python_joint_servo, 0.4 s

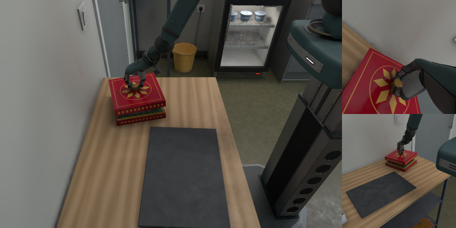R joints 16 68 85 -13 -4, 682 -163 952, 3 -5 -100, 98 -22 4, 14, tips 15 33 123, 24 62 125, 6 62 124. Torso joints 880. Base. Camera 604 692 1564, -6 -74 -67, -100 7 2
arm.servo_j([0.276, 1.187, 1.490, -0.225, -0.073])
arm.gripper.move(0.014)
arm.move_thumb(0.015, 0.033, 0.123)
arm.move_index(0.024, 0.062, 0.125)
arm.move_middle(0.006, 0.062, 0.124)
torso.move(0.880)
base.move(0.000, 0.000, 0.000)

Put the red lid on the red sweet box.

arm.servo_j([0.276, 1.195, 1.492, -0.238, -0.060])
arm.gripper.move(0.000)
arm.move_thumb(0.016, 0.043, 0.121)
arm.move_index(0.023, 0.056, 0.123)
arm.move_middle(0.006, 0.058, 0.122)
